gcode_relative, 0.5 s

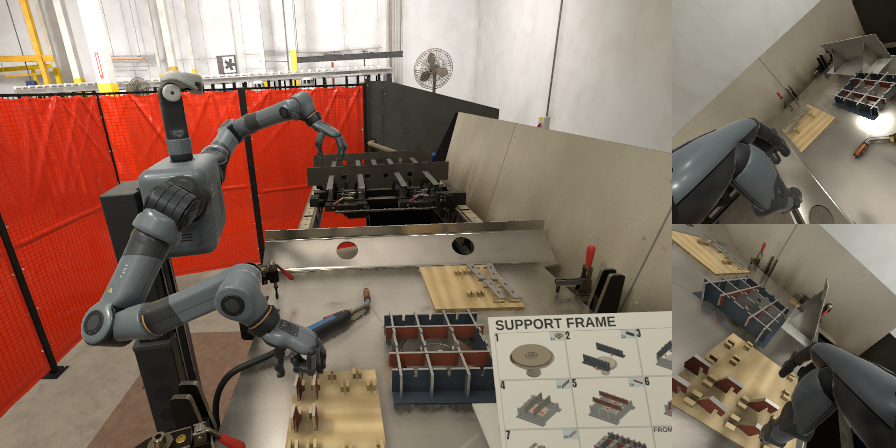R 322 -490 169, -1 1 -100, 98 -19 -1, 44, tips 17 3 124, 27 84 125, 6 44 75, -13 40 66. L 515 241 485, 0 -1 -100, -92 39 0, 45, tips 17 -16 123, 26 -78 125, 6 -77 125, -15 -78 121. Base. Camera 315 -1128 714, 14 93 -34, 98 -17 -5

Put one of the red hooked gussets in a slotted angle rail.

T1 G91 G1 X-22.7 Y-12.8 Z-43.6 A0.2 B-0.7 C-0.2 S18.8
T1 M100 (thumb) -0.5 17.2 -0.2
T1 M100 (index) -1.7 -19.1 0.0
